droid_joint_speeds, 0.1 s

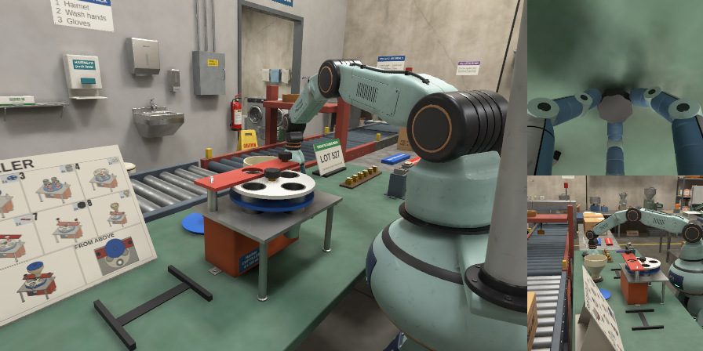R joints 45 69 52 4 56 50, 463 -481 25, -1 -1 -100, -11 -99 1, 33, tips 0 -25 147, 22 13 147, -20 12 147. Torso joints 311. Base. Camera 59 625 426, 41 -86 -30, -90 -44 2

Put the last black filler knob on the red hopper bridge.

[0.00, 0.00, 0.01, 0.00, 0.00, 0.00, 0.88, 0.000, 0.043, -0.013, -0.052, -0.031, -0.028, 0.056, -0.030, -0.029, 0.000, 0.000, 0.000, 0.00]
